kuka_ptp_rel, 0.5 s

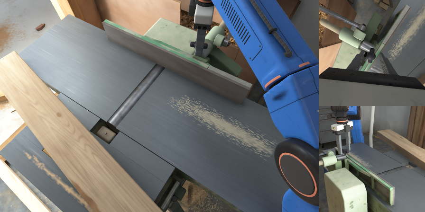R joints 35 28 51 0 102 -57, 907 -516 952, 0 0 -100, -37 93 0, 60. Camera 696 -12 1486, 32 -38 -87, -83 -56 -6

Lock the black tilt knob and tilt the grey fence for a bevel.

PTP_REL {A1 2.69, A2 -9.63, A3 13.68, A4 0.10, A5 -3.96, A6 10.82}
